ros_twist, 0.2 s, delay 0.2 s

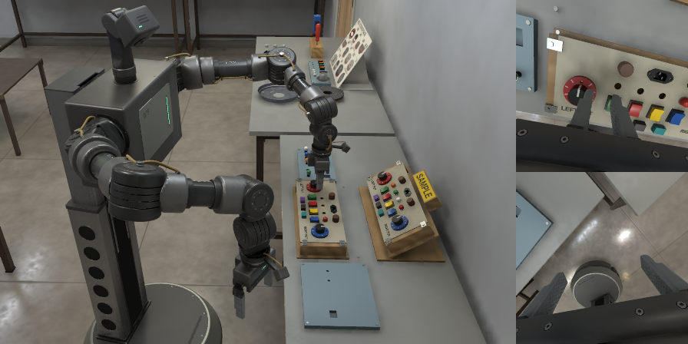R 535 -404 179, 0 0 -100, -32 -95 0, 110. L 605 237 95, 1 0 -100, 22 -98 0, 26. Camera 738 -1207 1069, -20 82 -54, 97 24 0

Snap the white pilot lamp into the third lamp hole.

right_twist: {linear: {x: 0.000, y: 0.000, z: 0.000}, angular: {x: 0.00, y: 0.00, z: 0.00}}
right_gripper: {position: 0.110}
left_twist: {linear: {x: -0.081, y: 0.283, z: -0.003}, angular: {x: 0.00, y: 0.00, z: 0.00}}
left_gripper: {position: 0.026}
